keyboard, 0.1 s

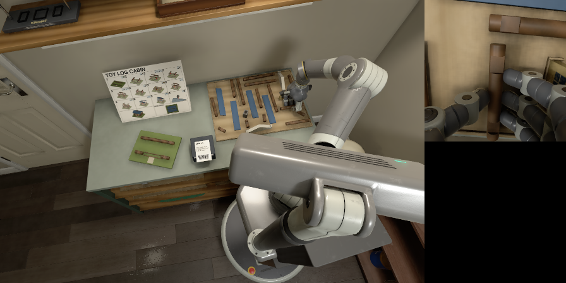R 377 1099 764, 0 100 0, -18 0 98, 14, tips 0 -19 175, 30 18 178, 0 18 178, -30 18 178. Base. Camera 1137, -7 89 45, 100 7 0

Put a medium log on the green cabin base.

> a6 r20 s2 q1 x14
